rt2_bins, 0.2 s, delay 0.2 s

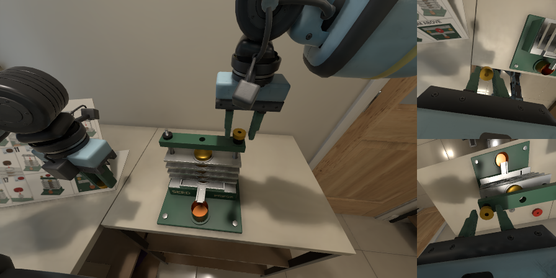R 444 -41 253, 6 0 -100, 1 100 0, 41. L 356 271 154, 1 0 -100, -6 -100 0, 27. Base. Head 5 42. Camera 200 8 450, 74 7 -67, 9 -100 0

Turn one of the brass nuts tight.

0 128 128 128 127 128 210 159 129 126 161 129 128 158 215 128 128 128 128 128
